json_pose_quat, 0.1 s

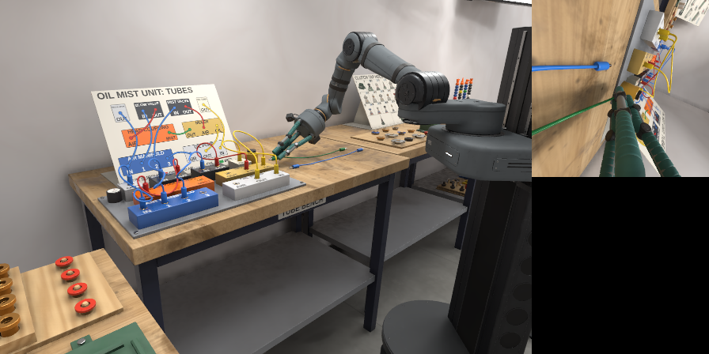R 604 -163 864, 65 57 -50, -37 82 44, 15. Base. Camera 566 995 1184, 6 -94 -33, -100 -7 0
{"arm": {"position": [0.604, -0.163, 0.864], "rotation": [0.406, -0.080, 0.862, 0.291], "gripper": 0.015}, "base": [0.000, 0.000, 0.000]}

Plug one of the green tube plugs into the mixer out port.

{"arm": {"position": [0.606, -0.161, 0.887], "rotation": [0.406, -0.082, 0.862, 0.292], "gripper": 0.008}}
